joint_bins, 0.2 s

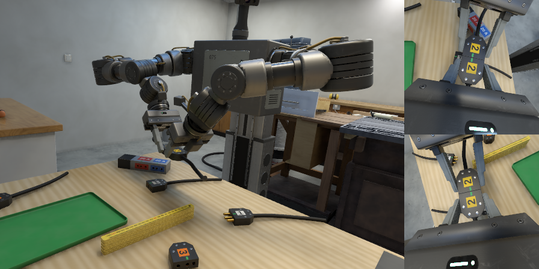R joints 79 17 -86 114 -53 -21 -80, 464 76 132, 18 64 -75, 97 -26 0, 50. L joints 91 42 -103 107 -43 24 56, 476 120 131, -17 -66 -73, -97 25 -1, 50. Torso joints 733. Base. Camera 988 658 368, -73 -64 -24, -67 74 8

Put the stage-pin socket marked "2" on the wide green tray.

128 128 128 128 128 128 128 92 128 128 128 128 128 128 128 170 128 128 128 128
